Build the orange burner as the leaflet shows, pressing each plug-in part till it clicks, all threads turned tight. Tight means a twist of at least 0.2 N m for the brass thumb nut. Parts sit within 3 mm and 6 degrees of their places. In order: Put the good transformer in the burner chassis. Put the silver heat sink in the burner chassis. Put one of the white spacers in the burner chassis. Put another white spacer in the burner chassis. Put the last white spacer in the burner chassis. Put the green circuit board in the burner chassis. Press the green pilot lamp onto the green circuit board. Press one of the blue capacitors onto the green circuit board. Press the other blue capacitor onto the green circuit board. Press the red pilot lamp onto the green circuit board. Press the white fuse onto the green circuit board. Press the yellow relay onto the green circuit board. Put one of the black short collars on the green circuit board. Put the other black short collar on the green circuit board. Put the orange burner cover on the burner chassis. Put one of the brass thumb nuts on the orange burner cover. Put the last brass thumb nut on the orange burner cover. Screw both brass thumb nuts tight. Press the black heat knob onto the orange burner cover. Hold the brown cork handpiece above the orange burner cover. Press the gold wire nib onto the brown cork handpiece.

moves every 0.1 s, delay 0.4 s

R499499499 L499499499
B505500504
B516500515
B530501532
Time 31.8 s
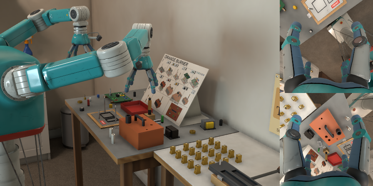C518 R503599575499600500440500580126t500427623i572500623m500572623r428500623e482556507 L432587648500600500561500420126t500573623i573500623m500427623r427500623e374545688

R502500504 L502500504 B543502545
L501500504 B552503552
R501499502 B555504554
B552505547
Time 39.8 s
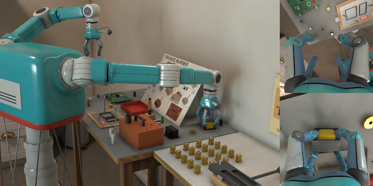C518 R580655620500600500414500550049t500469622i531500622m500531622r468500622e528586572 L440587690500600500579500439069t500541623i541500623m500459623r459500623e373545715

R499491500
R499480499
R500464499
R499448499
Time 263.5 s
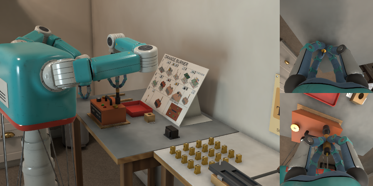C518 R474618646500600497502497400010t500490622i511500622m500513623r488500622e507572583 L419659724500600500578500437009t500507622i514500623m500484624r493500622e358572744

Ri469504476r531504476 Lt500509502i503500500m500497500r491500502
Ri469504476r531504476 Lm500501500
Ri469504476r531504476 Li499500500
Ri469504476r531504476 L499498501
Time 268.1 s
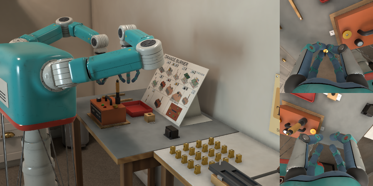C518 R492609621500600499502499400025t500481623i519500623m500520623r480500623e511564554 L455619674500600500578500437005t500508622i510500623m500489623r492500622e401556724

R502512495 L525474462
R500506498 L522477465
L519482471500500500500
L512493481t500483489i473499480m501528479r524499483
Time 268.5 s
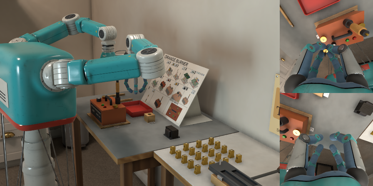C518 R497617613500600500502500400025t500481623i519500623m500520623r480500623e511568542 L467607657500600500578500437005t500508622i510500623m500489623r492500622e413551709

L505502491
L502504497i473499480m501529479r524499483
L500501499i473499480m501529479r524499483
Li473499480m501529479r524499483
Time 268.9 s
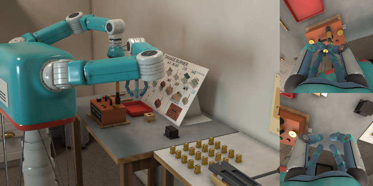C518 R497618613500600500501500400025t500481623i519500623m500520623r480500623e511569542 L474602646500600500578500437005t500508622i510500623m500489623r492500622e420549695

Li473499480m501529479r524499483
Li473499480m501529479r524499483
Li473499480m501529479r524499483
L499500500i473499480m501529478r524499483
L499503500i473499480m501529478r524499483
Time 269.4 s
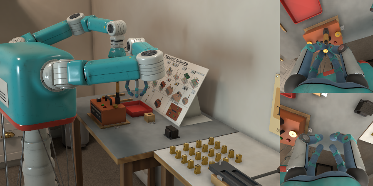C518 R497618613500600500501500400025t500481623i519500623m500520623r480500623e511569542 L474603646500600500578500437005t500508622i510500623m500489623r491500622e421550694

L499505500i473499479m502529478r524499483
L499505499i473499479m502529478r524499483
L499503499i473499479m502529478r524498483
L500502499i473498480m502529479r524498483
L500502500i473498480m502529479r524498483
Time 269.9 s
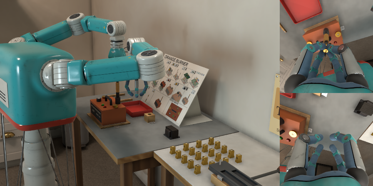C518 R497618613500600500501500400025t500481623i519500623m500520623r480500623e511569542 L474605646500600500578500437005t500508622i510500623m500489623r491500622e421551694

L499502500i473498480m502529478r524498483
L499501500i473498480m502529478r524498483
Li473498480m502529478r524498483
L499500499t501483489i473498480m502529478r524498483
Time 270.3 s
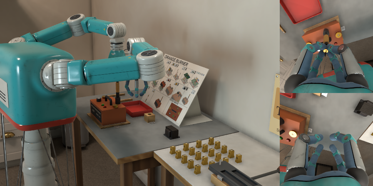C518 R497618613500600500502500400025t500481623i519500623m500520623r480500623e511569542 L474606646500600500578500437005t500508622i510500622m500489623r491500622e421552694

Lt501483489i473498480m502529478r524498483
Lt501483489i473498480m502529478r524498483
Lt501483489i473498480m502529478r524498483
Lt501483489i473498480m502529478r524498483
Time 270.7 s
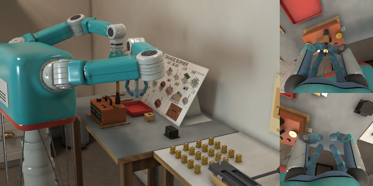C518 R497618613500600500502500400025t500481623i519500623m500520623r480500623e511569542 L474607646500600500578500437005t500508622i510500622m500489623r491500622e421552695

L499499500t501483489i473498480m502529478r524498483
L499502500t501483489i473498480m502529478r524498483
L500503500t501483489i473498480m502529478r524498483
L500503499t501483489i473498480m502529478r524498483
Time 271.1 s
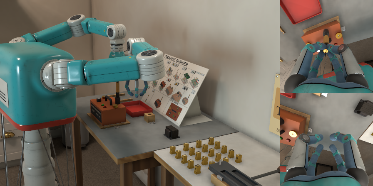C518 R497618613500600500501500400025t500481623i519500623m500520623r480500623e511569542 L474607646500600500578500437005t500508622i510500622m500489623r491500622e421552695

L499505499t501483489i473498480m502529478r524498483
L499506500t501483489i473498480m502529478r524498483
Lt501483489i473498480m502529478r524498483
L499505500i473498480m502529478r524498483
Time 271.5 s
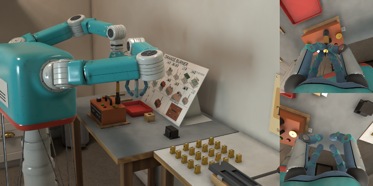C518 R497618613500600500501500400025t500481623i519500623m500520623r480500623e511569542 L474608646500600500578499437005t500508622i510500622m500489623r491500622e421552695

Lt501483489i473498480m502529478r524498484
Lt501483489i473498480m502529478r524498484
Lt501483489i473498480m502529478r524498484
R503496497t500492500i507500500m500507500r493500500 L499502500t500491495i485499492m501516491r513499493
R507490490 L499498500t500499500i499500500m500501500r501500500
R512489482 L500496500t500501500i501500500m500499500r499500500
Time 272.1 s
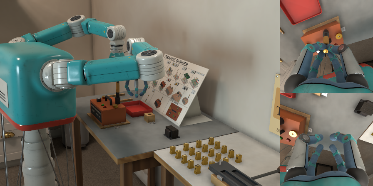C518 R497618613500600500501500400025t500481623i519500623m500520623r480500623e511569542 L474609646501600500578499437005t500508622i510500622m500489623r491500622e421553695

R516493475 Lt500503500i502500500m500498500r498500500
R514500478 L499492500t500504499i503500499m500497499r497500499
R507507488 L498483502t500509499i508500499m500493499r492500499
R502509497 L494475512t500515500i515500500m500486500r485500500e491485507
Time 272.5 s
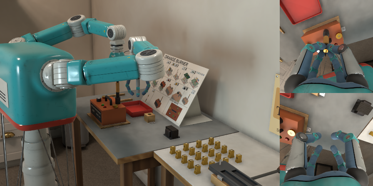C518 R500616609500600500501500400038t500474623i525500623m500525623r475500623e510568537 L474608646500600500578500437009t500510623i512500623m500488624r490500623e421552695

L489473526i513500501
R499500500 L485477537
L482486543m500496500
L481495546i501500500m500499500
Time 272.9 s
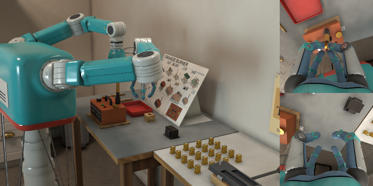C518 R505618603500600500502500400040t500473623i526500623m500527623r474500623e508568531 L473600650500600500578500437028t500521623i521500623m500479623r481500622e419549696

L481500546
L481504546
L482507545
L482509545
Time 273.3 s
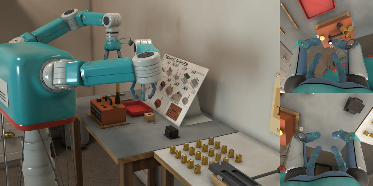C518 R505618603500600500502500400040t500473623i526500623m500527623r473500623e508568531 L466596666500600500578499437040t500526623i527500623m500473623r474500623e409546711

L482510545
L483512541e473507521
L486513535
L490512524
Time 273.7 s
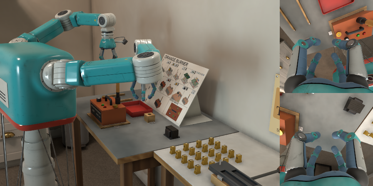C518 R505618603500600500501500400040t500473623i526500623m500527623r473500623e508568531 L457600689500600500578500437040t500526623i526500623m500473623r474500623e396549725

L494512512
L498509504
hold
hold
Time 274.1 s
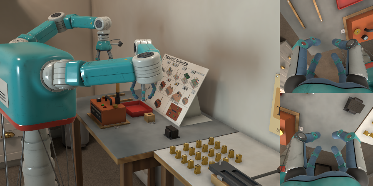C518 R505618603500600500501500400040t500473623i526500623m500527623r473500623e508569531 L452605702500600500578500437040t500526623i526500623m500473623r474500623e386553732

hold
L499499499
hold
hold
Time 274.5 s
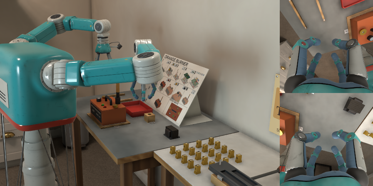C518 R505618603500600500501500400040t500473623i526500623m500527623r473500623e508569531 L451608703500600500578500437040t500526623i526500623m500473623r474500623e385554733

hold
hold
hold
hold
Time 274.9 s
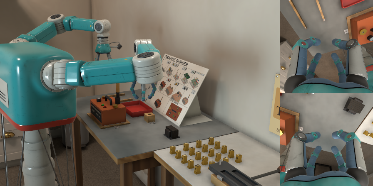C518 R505618603500600500501500400040t500473623i526500623m500527623r473500623e508569531 L451608703500600500578500437040t500526623i526500623m500473623r474500623e386554733

hold
hold
